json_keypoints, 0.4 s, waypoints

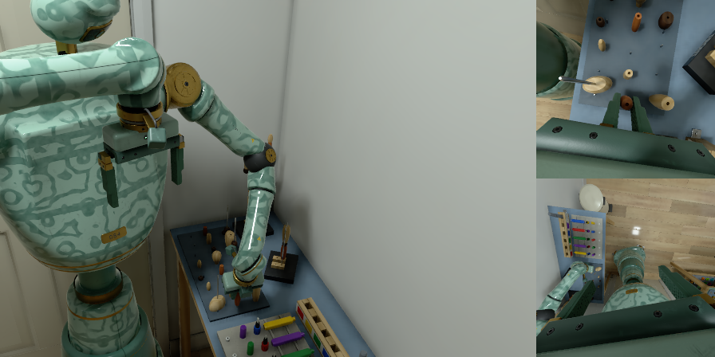R 348 -18 645, 0 1 -100, 0 -100 -1, 110. L 202 330 64, -35 14 -93, 38 93 0, 19. Base. Camera 965 -336 1080, -61 60 -51, 67 74 7
{"right": {"points": [348.2, -18.8, 765.2, 348.0, 46.8, 645.6, 348.1, -83.2, 644.9]}, "left": {"points": [244.3, 312.8, 175.0, 209.7, 348.0, 63.9, 195.0, 312.0, 63.9]}, "base": [0.0, 0.0, 0.000]}

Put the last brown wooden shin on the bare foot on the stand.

{"right": {"points": [348.0, -18.8, 765.3, 347.9, 46.8, 645.7, 347.9, -83.2, 645.0]}, "left": {"points": [212.0, 406.1, 281.4, 179.8, 440.1, 170.4, 168.4, 423.3, 170.5]}, "base": [0.0, 0.2, 0.000]}
